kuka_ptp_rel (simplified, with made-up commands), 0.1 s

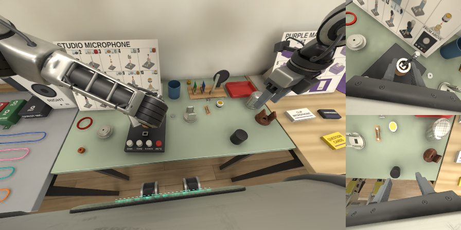R joints 114 83 -108 125 -85 93 -153, 329 -339 191, 0 0 -100, 26 -97 0, 62. L joints 97 13 -118 123 54 -93 139, 390 76 99, 57 25 -79, 40 -92 0, 32. Torso joints 372. Base. Head -6 55. Camera 112 -7 474, 57 -6 -82, -11 -99 0

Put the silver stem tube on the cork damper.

R: PTP_REL {A1 0.77, A2 -0.11, A3 -0.01, A4 -0.19, A5 0.56, A6 0.55, A7 -0.06}
L: PTP_REL {A1 -0.51, A2 -0.28, A3 -0.90, A4 -0.54, A5 -0.74, A6 0.59, A7 0.38}
L: GRIP(22.0)
SET_torso({t1 -4.1})
